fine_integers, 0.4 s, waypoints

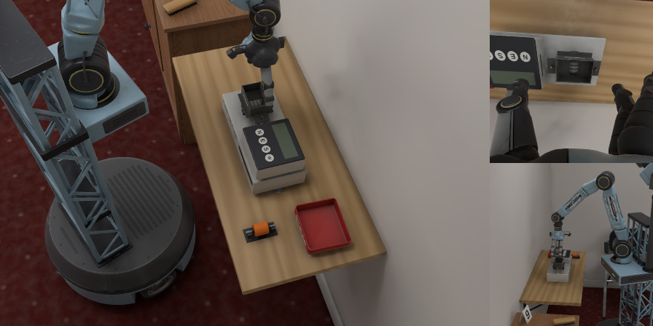R 478 -268 1030, 1 0 -100, 35 94 0, 152, tips 0 -93 176, 30 125 157, 0 90 178, -30 125 157. Camera -233 -1074 2230, 35 42 -84, 80 -60 3
47806,-26764,103003,5513,30847,11,15230,0,-9260,17594,3034,12483,15667,0,9015,17822,-3034,12483,15667

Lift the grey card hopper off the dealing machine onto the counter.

47288,-26121,102003,5493,30877,65,15230,0,-9233,17606,3034,12491,15658,0,9011,17824,-3034,12491,15658
